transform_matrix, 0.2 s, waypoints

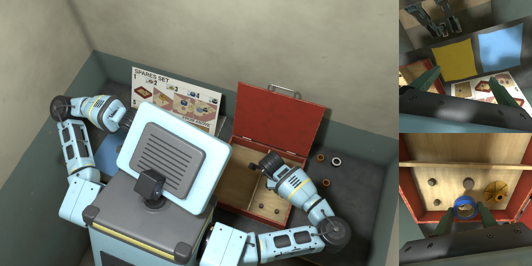R 414 -326 113, 6 -19 -98, 97 25 1, 53. L 298 169 313, 0 -1 -100, 48 88 0, 110. Base. Camera -157 -348 1591, 40 24 -88, 38 -92 -8
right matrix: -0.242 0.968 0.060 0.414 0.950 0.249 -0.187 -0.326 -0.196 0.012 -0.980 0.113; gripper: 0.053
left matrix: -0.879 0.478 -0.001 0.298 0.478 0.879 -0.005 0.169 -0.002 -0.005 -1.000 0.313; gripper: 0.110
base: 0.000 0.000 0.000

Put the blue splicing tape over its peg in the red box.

right matrix: -0.243 0.968 0.062 0.414 0.951 0.250 -0.184 -0.327 -0.194 0.014 -0.981 0.115; gripper: 0.043
left matrix: -0.881 0.472 -0.009 0.299 0.472 0.881 -0.010 0.169 0.003 -0.013 -1.000 0.314
